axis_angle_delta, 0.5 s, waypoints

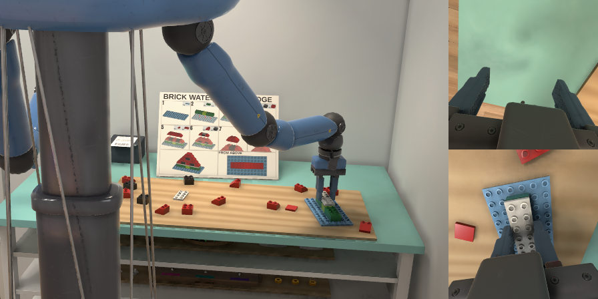R 447 -640 52, 0 -1 -100, 10 -100 1, 31. L 507 195 113, 0 0 -100, 0 -100 0, 94. Base. Camera -1308 -228 767, 95 -5 -31, -4 -100 4

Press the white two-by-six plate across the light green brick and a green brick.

right position: 0.0 0.1 -2.1; rotation: 0.96 0.04 -0.28 0.2; gripper: 0.0
left position: 0.1 -0.1 0.0; rotation: 0.80 0.59 0.00 0.1
base: 0.0 0.0 0.0
